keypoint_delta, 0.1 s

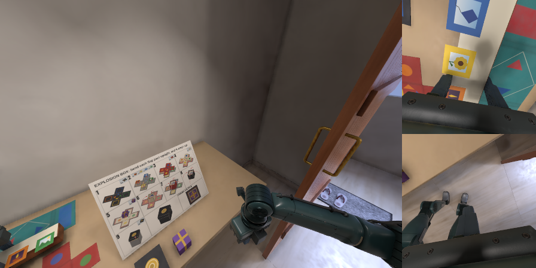R 147 521 211, 1 100 0, 92 -1 39, 0. L -649 586 180, 1 100 1, -64 0 77, 60. Base. Camera 1433, 0 50 87, 100 0 0

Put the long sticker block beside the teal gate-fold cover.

R501500500 L500517498506500493494500507 B500500500
